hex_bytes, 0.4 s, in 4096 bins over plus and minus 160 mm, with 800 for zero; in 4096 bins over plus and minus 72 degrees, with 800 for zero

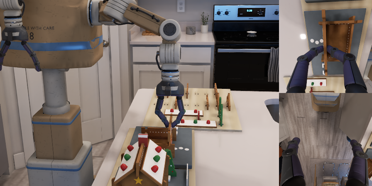R -440 314 1310, 0 100 0, 99 0 -13, 126, tips 0 -74 146, 0 74 147. L 94 483 1172, -1 99 -13, -99 1 13, 2, tips 0 9 146, 0 -10 146. Base. Camera 604, -1 30 95, 100 2 0

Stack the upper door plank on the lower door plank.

8008008008008008000008008008008008008007ED7FD87480081480EFFF800800800800800800800800800
